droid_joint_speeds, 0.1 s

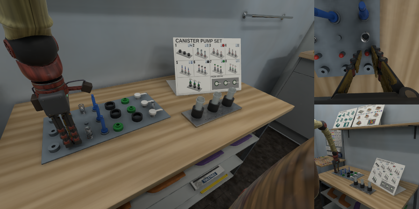R joints -34 48 34 73 0 24 -66, 536 343 35, 0 0 -100, -98 -19 0, 28. Torso joints 409. Base. Camera 156 201 397, 76 -29 -57, -32 -95 6

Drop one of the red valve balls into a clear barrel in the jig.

[0.00, 0.00, -0.01, 0.00, 0.00, 0.04, 0.01, 0.93, 0.000, 0.000, 0.000, 0.00]
